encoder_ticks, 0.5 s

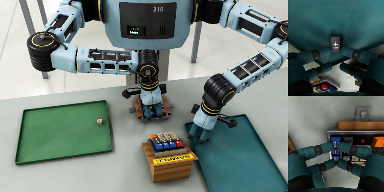R joints 89 20 -96 112 87 -80 -98, 353 21 26, -1 9 -100, -98 -18 0, 6, tips 19 -11 110, 19 11 109, -19 8 108, -19 -8 107. L joints 88 53 -96 109 -86 78 32, 435 171 14, -7 -15 -99, 92 -39 0, 14, tips 19 15 109, 19 -15 109, -19 -15 109, -19 15 109. Torso joints 656. Base. Camera 1044 -3 781, -72 -1 -70, -1 100 0
3057,2274,960,3322,3038,1140,928,6,19,-11,110,19,11,109,-19,8,108,-19,-8,107,3045,2652,952,3292,1065,2934,2412,14,19,15,109,19,-15,109,-19,-15,109,-19,15,109,656,0,0,2048

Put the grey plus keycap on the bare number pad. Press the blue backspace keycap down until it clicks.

3062,2273,968,3321,3047,1133,928,7,19,-11,109,19,12,110,-19,5,109,-19,-6,109,3049,2649,929,3289,1068,2911,2410,6,19,12,109,19,-12,109,-19,-12,109,-19,12,109,656,0,0,2048
